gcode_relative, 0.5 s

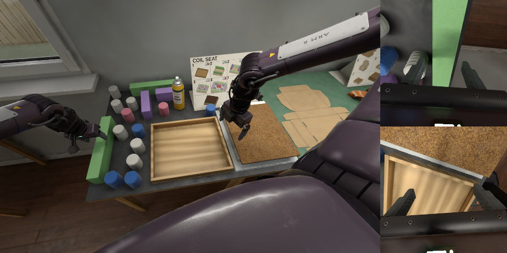R 384 -351 174, 0 0 -100, -99 -13 0, 110. L 626 203 112, 24 -8 -97, 28 96 -1, 68. Base. Head -25 54. Camera 123 -32 692, 53 -25 -81, -43 -90 0

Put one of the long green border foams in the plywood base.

T2 G91 G1 X1.3 Y-0.9 Z-50.9 A0.5 B-0.2 C0.0 S68.4
